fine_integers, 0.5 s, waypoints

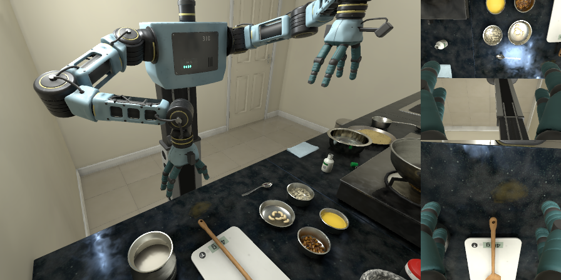R 394 -215 144, 0 0 -100, -5 100 0, 112, tips 19 -66 131, 19 66 131, -19 66 131, -19 -66 131. L 563 160 443, 0 0 -100, 0 -100 0, 112, tips 19 66 131, 19 -66 131, -19 -66 131, -19 66 131. Camera 862 -426 567, -73 48 -48, 55 84 -1
39448,-21506,14414,831,-31402,65,11170,1852,-6590,13129,1857,6623,13121,-1857,6600,13117,-1857,-6562,13111,56279,16015,44260,-31402,9,34,11170,1857,6611,13103,1857,-6614,13101,-1857,-6613,13101,-1857,6615,13100

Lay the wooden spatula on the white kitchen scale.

done
